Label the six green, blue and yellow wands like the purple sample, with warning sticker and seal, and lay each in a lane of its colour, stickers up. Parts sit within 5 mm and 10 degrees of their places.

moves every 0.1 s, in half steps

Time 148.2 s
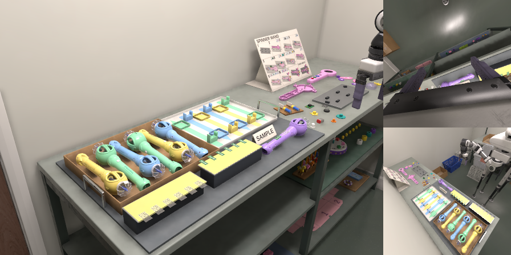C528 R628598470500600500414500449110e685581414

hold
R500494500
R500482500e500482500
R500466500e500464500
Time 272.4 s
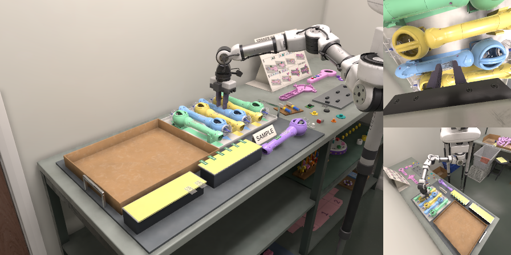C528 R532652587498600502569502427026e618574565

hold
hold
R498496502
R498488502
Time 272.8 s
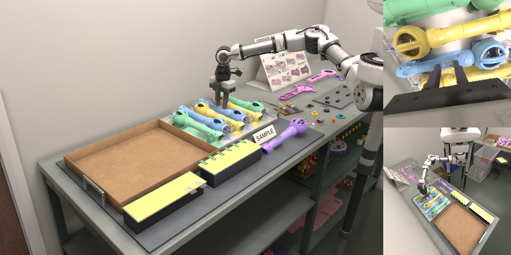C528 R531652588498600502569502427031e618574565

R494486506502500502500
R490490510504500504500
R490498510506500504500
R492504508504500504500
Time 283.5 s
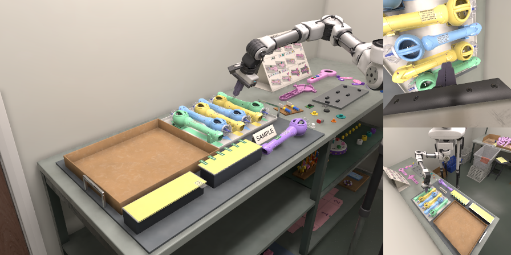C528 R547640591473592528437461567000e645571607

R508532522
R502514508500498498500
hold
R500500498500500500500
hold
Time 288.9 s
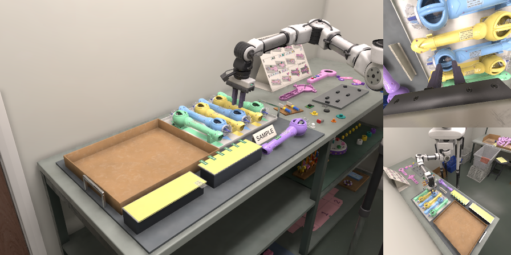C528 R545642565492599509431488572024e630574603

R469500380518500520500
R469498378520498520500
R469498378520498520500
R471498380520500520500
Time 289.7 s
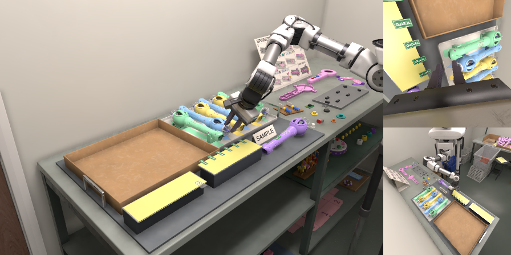C528 R532641513465586537440449562024e595566571

R471496378520500520500
R471496378520500520500
R471496378520498520500
R471496378518498520500
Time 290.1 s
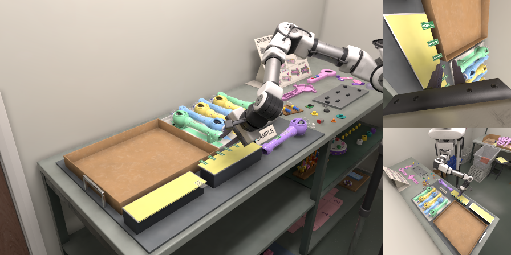C528 R526641491455575548447434554024e582568543

R471494376518498520500
R473494376520500520500
R473496376520500520500
R473496376520498520500
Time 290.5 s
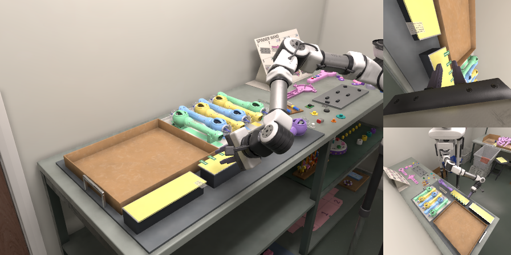C528 R519639461444558559459419542024e578574511

R473498378520498520500
R473510384518498520500
R475526398516498516500
R478546446510498510500
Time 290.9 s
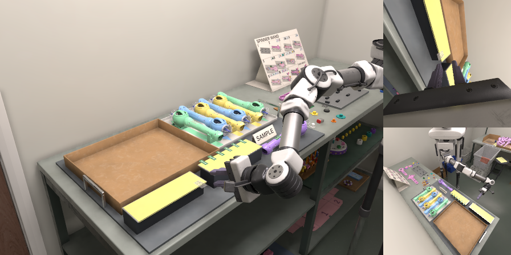C528 R514642438438543565470410531024e586587480

R480556492
R484542514
R492518508
hold
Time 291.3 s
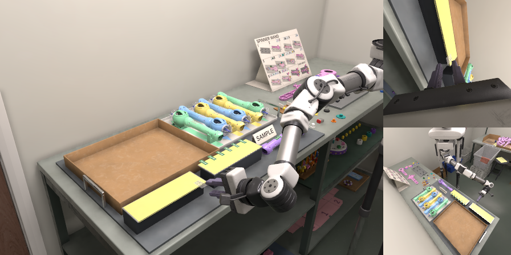C528 R511649439437542565470409530024e588594476

hold
hold
hold
hold
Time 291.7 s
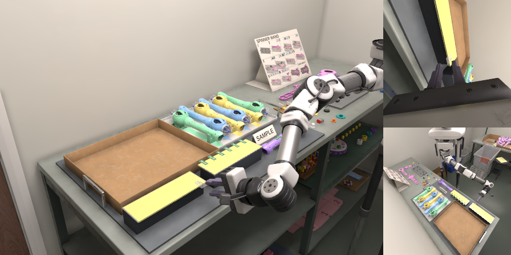C528 R511649440437542565470409530024e588594476

R494504508508498508500
R490510516516498518500
R486514520520498524500
R484512522520498524500
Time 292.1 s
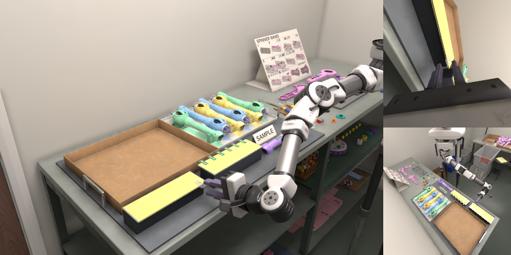C528 R509651443432526568482403519024e589598475

R482506522516498520500
R482502520512500512500
R488500512506500506500
hold
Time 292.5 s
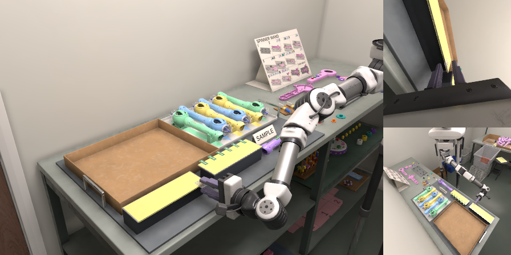C528 R506652446430515569490401512024e590603474

hold
R500500500500500500476
hold
hold
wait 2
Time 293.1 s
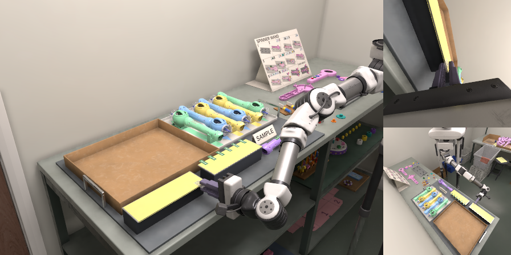C528 R506652446430516569490401512003e590603474

hold
R500498500
hold
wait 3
R500502500
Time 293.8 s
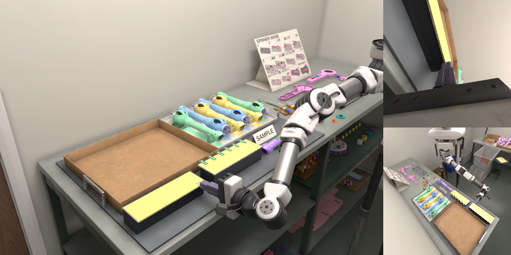C528 R506652446430515569490401512000e590603474

R498504500
hold
hold
R498484500494500494500
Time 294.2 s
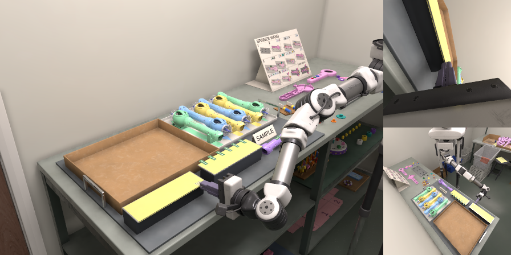C528 R506652446430515570490401512000e590603474

R496464502488500486500
R494448508472500470500
R496444512458502458500
R502438528458512460500
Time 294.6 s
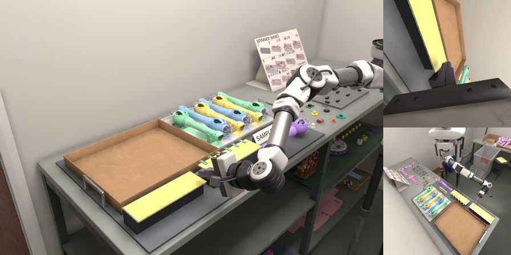C528 R505641448437546563469411534000e584588484

R514442550464524468500
R529468582466544472500
R539494608462558474500
R545508622460566478500e479476612
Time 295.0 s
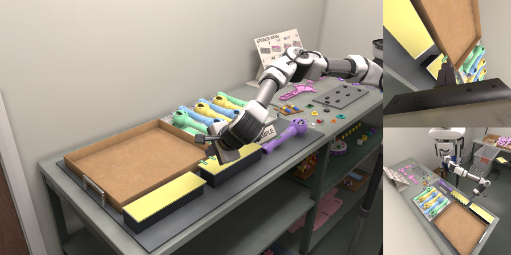C528 R511635463465570562468429562000e579579502

R545506624462568484500e489464620
R545506620464570490500e497464622
R543506618466570494500
R541506618470570500500
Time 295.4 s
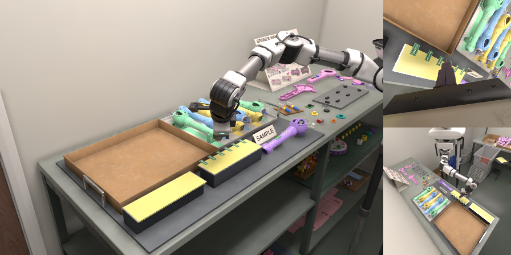C528 R521636491502589546506454589000e578572528

R539506618474570502500
R539504618480570504500
R537502618484570506500
R535502616488568506500
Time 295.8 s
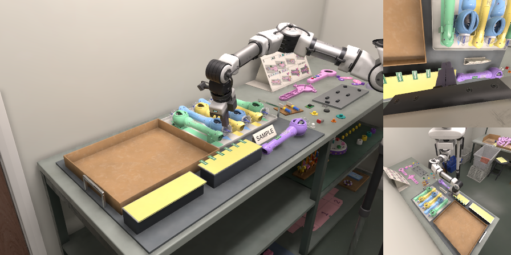C528 R529637516516595527552468579000e585570556

R535502618492568504500
R535502618496568504500
R535500618498566502500
R535500616500566500500
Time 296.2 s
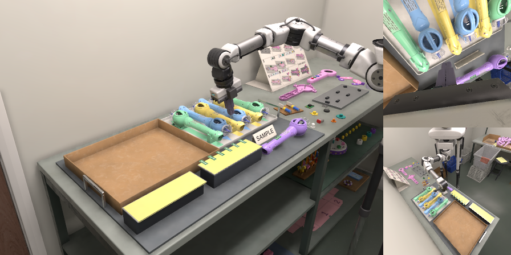C528 R537637541524596514585472545000e598569577

R533500616500568498500
R533500616500568496500
R533500618502566494500
R533500616502566492500
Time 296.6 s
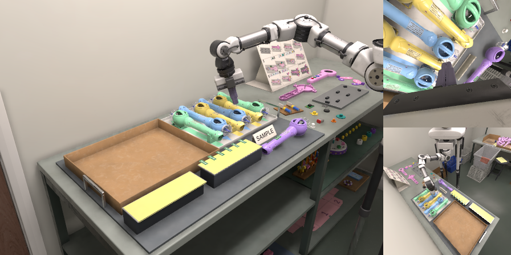C528 R545637566530595500595470499000e611568590

R533500614500566492500
R533500614498566494500
R531500616498566494500
R529500616498566494500
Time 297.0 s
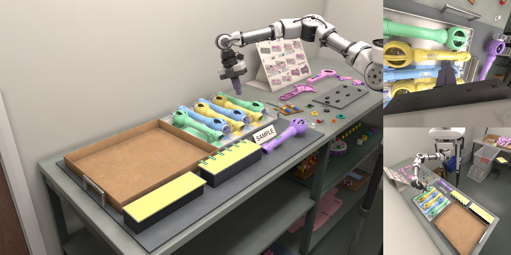C528 R552637591531594483582465454000e622569598

R527504610498564494500
R521522582500548496500
R512536550500528498500
R504530522500512500500
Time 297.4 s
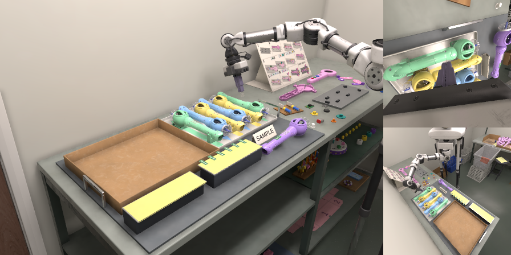C528 R556642607526593473563462432000e627574602

R502514508
hold
R500500498500500500500
hold
hold
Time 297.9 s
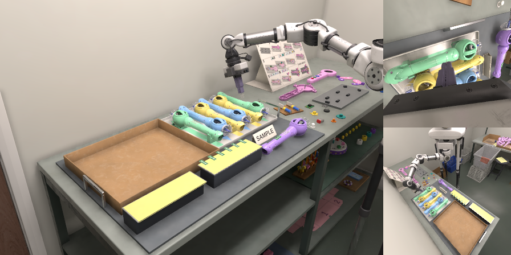C528 R556643607525593472563462432000e627575602

R500500500
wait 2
R500512500
R500520500500500500526
R500516500
